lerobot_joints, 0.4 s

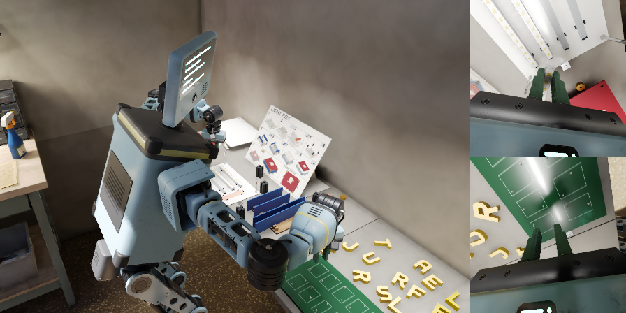R joints 116 91 -95 113 89 -88 -53, 371 -498 960, 0 -1 -100, -97 26 0, 24. L joints 112 62 -91 126 -91 89 -70, 397 268 962, 0 1 -100, -71 70 0, 14. Torso joints 443. Base. Camera -312 -1053 1842, 46 73 -51, 85 -53 1
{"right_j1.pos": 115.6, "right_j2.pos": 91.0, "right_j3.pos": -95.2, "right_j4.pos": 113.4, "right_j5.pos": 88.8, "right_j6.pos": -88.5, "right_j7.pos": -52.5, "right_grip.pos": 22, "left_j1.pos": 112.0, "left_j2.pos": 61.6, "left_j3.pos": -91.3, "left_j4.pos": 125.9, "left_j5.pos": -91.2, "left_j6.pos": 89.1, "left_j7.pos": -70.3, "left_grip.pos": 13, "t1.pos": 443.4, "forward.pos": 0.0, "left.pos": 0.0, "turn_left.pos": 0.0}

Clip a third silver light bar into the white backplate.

{"right_j1.pos": 115.7, "right_j2.pos": 91.1, "right_j3.pos": -95.0, "right_j4.pos": 113.4, "right_j5.pos": 88.8, "right_j6.pos": -88.6, "right_j7.pos": -52.6, "right_grip.pos": 22, "left_j1.pos": 110.5, "left_j2.pos": 54.4, "left_j3.pos": -93.6, "left_j4.pos": 132.0, "left_j5.pos": -94.3, "left_j6.pos": 87.4, "left_j7.pos": -39.5, "left_grip.pos": 0, "t1.pos": 442.5, "forward.pos": 0.1, "left.pos": 0.0, "turn_left.pos": 0.0}
